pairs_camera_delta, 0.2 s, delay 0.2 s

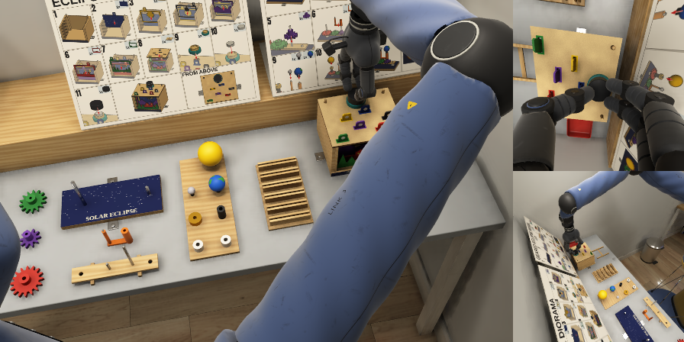R 225 -183 1280, 7 59 80, -22 -78 59, 15, tips 0 -18 174, 15 20 178, -15 20 177. Base. Camera 1096, -6 -58 -81

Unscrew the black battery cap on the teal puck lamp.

position x=+2 y=+2 z=+4 rotation rx=-0.7 ry=-12.8 rz=-16.9 grip=+6 thumb thumb_x=+0 thumb_y=-6 thumb_z=+3 index index_x=+0 index_y=+1 index_z=+1 middle middle_x=+0 middle_y=+2 middle_z=+1 | base forward=+0 left=+0 turn_left=+0.0
